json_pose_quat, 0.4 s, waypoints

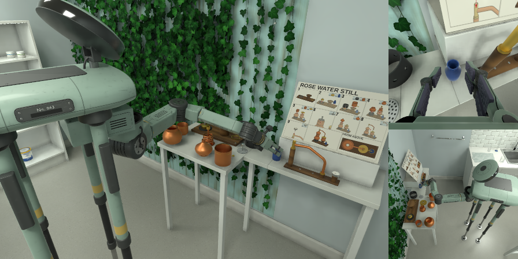R 925 -176 72, 78 -8 -62, -11 -99 0, 53. Base. Camera -50 -824 724, 52 73 -44, 81 -59 -2
{"arm": {"position": [0.925, -0.176, 0.072], "rotation": [0.024, 0.898, -0.048, 0.436], "gripper": 0.053}, "base": [0.000, 0.000, 0.000]}

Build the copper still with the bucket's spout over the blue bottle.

{"arm": {"position": [0.950, -0.177, 0.037], "rotation": [0.023, 0.896, -0.048, 0.440]}}
